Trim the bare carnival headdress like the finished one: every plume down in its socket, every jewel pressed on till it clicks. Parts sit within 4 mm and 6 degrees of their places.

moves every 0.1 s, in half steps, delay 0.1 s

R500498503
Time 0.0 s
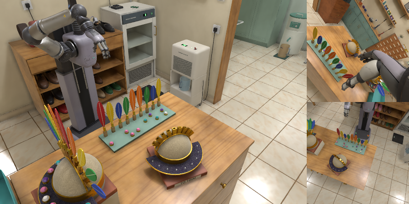C535 R436601499500600500579500438081t513490603i518589604m503590605r489590602e348586521

Rm500499500
Ri498500500m500484499r500491501
Ri496500500m500463488r500464495
Ri496500500m501453468r502447473
Ri497500500m502465463r502457456
Rr502481464
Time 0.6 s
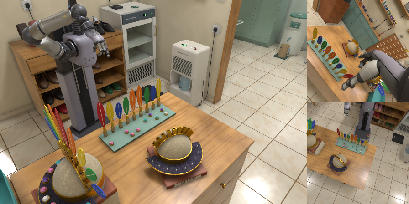C535 R436601499500600500579500438062t513490603i514589604m504540577r491537577e348586521

Rr501496481
Rm500499494
Rm500500496r500500495
E499510
E496534
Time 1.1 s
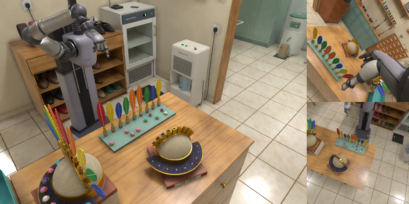C535 R436601499500600500579500438061t513489603i513589604m505536563r492533556e348586521

E493561
E492578
E492573
E495549
hold
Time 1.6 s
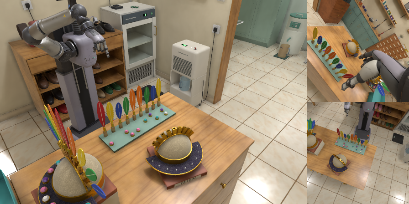C535 R436601499500600500579500438061t513489603i513589604m505536563r491534555e348586521

hold
hold
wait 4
R500492503e500492500
R500478503e500480500
R500462503e500464500
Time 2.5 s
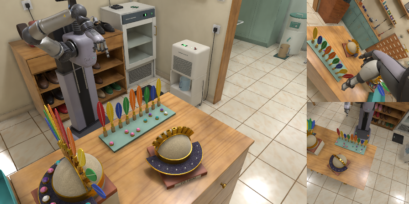C535 R436600499500600500579500438061t513489603i513589604m505536563r491534555e348585521

R500446503e502452501
R500436503e503444502
R502434501e503442502
R502440501e502444501
R500446503e500446500
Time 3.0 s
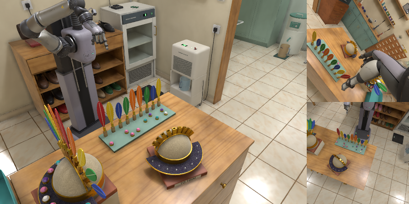C535 R436588499500600500579500438061t513489603i513589604m505536563r491534555e349574522

R500448503e498448499
R500446503e498448499
R500444503e500446500
R500448503e500448500
R500448503e500450500
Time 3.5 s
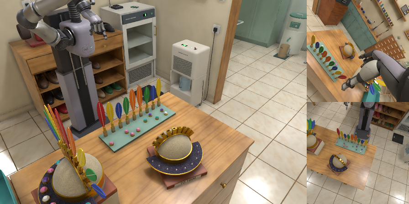C535 R436577499500600500579500438061t513489603i513589604m505536563r491534555e349563522

R500450503e500450500
R502448501e500450500
R502454501e497452498
R500466503e496460495
hold
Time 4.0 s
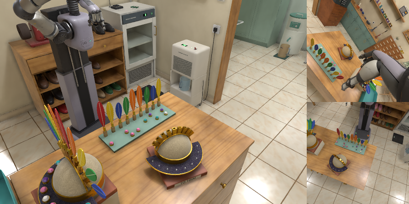C535 R436567499500600500579500438061t513489603i513589604m505536563r491534555e349552521

R500494503
hold
hold
hold
R508520483505502494500t500502500i500499500
R513548462511506486500t500510501i500491501
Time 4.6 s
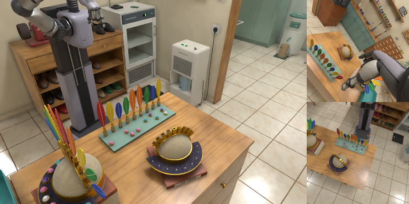C535 R436566499500600500579500438061t513489603i513589604m505536563r491534555e348552521

R520580437517510478500t500514501i500486501
R519598424520512473500t500515501i500485501
R516610419522514471500t500513500i500487500
R512614421522516471500t500512500i500487500
R503620427522518471500t500512500i500488500e471574468
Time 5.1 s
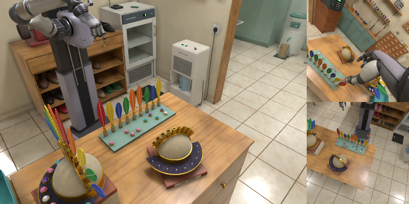C535 R440584485517598513573496432032t513508605i513569605m505536563r491534555e344563514

R495624431522520471500t500510500i500495500e468576473
R486626435520522470500t500507500i500495500e463574480
R478626439520524470500t500503499i500493499m500500499e461572486
R470628447519524472500t502520494i503475492m500500498r500501498
R460628453519524472500t500507498i500493498m500500499r500501500
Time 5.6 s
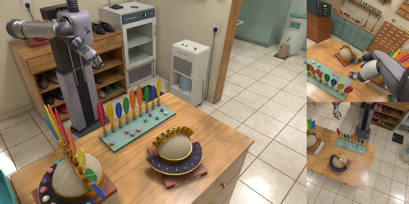C535 R439610471540589523561493421013t513521604i513556605m505536562r491534555e337578509

R450628460519524472500t502523492i503481492m500500498r500500498
R441628466518526473500t499490503i498513504m500500501r500499501
R432626474516528475500
R426622482515528474500
R418616489514528475500
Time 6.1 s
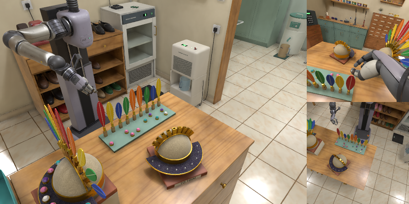C535 R428637462561575524544494410009t513524604i513555605m505536562r491533555e327591511

R412612494514530475500t500498500
R405606503512530477500
R399602511510530477500
R393596519508530479500
R388588526507532478500e446538542
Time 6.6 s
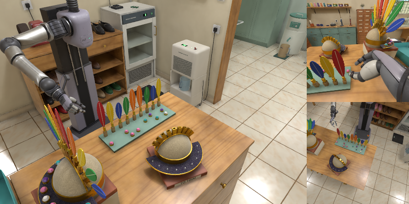C535 R409660462578561516523496403013t513521604i513557605m505536562r491533555e316600517

R386580532506532479500e444538548
R381572538506532479500e442536554
R381562545504530481500e440534563
R377556550503532482500
R376546555500532483500
